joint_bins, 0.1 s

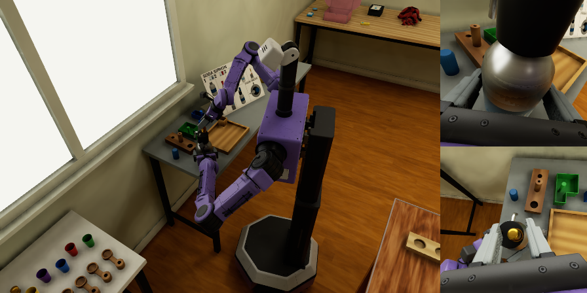R joints 122 39 75 132 -77 -93 -58, 445 -71 282, 60 2 -80, 3 -100 -1, 40. L joints 52 45 92 117 9 18 40, 445 -54 98, 41 -84 -36, -90 -44 0, 94. Torso joints 768. Base. Camera -34 1070 1253, 24 -69 -68, -96 -29 -5

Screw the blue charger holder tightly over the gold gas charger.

132 129 132 130 135 124 130 109 128 135 128 135 128 128 128 255 128 128 128 128
